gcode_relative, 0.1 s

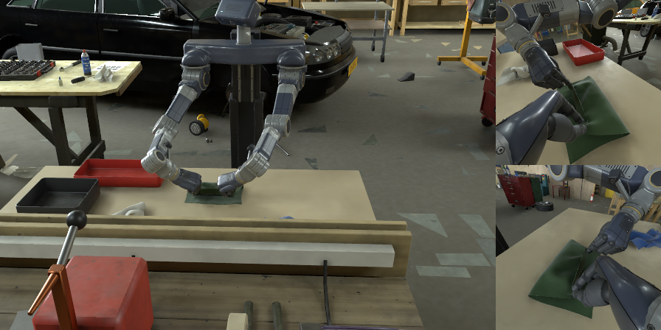R 516 -170 856, -50 1 -87, 3 100 0, 0, tips 11 40 125, 17 48 125, 6 45 62, -10 43 56, -22 41 51. L 523 -31 856, -50 1 -87, 3 100 0, 0, tips 15 -38 125, 17 -52 126, 6 -45 63, -10 -43 56, -22 -42 51. Base. Camera 2168 138 1744, -90 -5 -43, -5 100 -1

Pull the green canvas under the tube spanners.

T1 G91 G1 X-0.2 Y-0.2 Z-1.7
T2 G91 G1 X-0.6 Y-0.3 Z-1.3
